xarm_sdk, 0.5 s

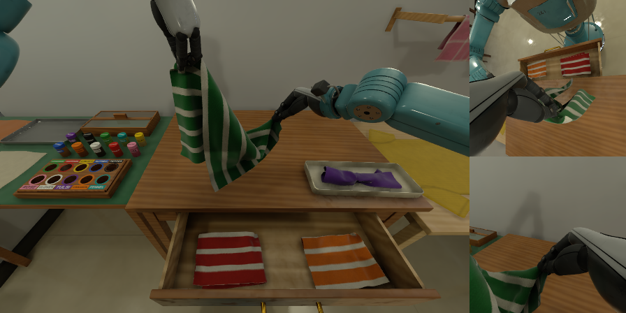R 606 -119 1063, 19 61 -77, 98 -8 18, 0, tips 13 50 123, 21 48 125, 2 50 127. L 554 105 1218, 48 17 -86, 61 64 47, 0, tips 15 -45 124, 22 -51 125, 3 -45 125. Base. Head 0 42. Camera 177 0 1307, 74 0 -67, 0 -100 0
right.set_servo_cartesian([606.2, -118.5, 1063.1, 166.6, -38.1, 93.8])
right.set_gripper_position(0)
right.move_thumb(12.6, 49.9, 123.3)
right.move_index(21.3, 48.0, 124.8)
right.move_middle(1.7, 50.4, 127.1)
left.set_servo_cartesian([553.8, 104.7, 1217.8, 151.6, 11.7, 130.4])
left.set_gripper_position(0)
left.move_thumb(14.8, -44.8, 124.3)
left.move_index(21.6, -51.3, 125.5)
left.move_middle(2.8, -45.1, 124.6)
base.move(0.0, 0.0, 0.0)
head.move(0.1, 42.1)

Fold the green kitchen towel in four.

right.set_servo_cartesian([602.7, -110.3, 1028.9, 169.2, -43.9, 95.2])
right.move_thumb(18.7, 76.8, 109.8)
right.move_index(18.8, 28.8, 114.8)
right.move_middle(5.1, 36.8, 119.3)
left.set_servo_cartesian([552.4, 110.6, 1257.0, 142.1, 6.7, 115.6])
left.move_thumb(18.7, -73.8, 109.6)
left.move_index(19.3, -31.1, 115.6)
left.move_middle(5.5, -36.6, 119.4)
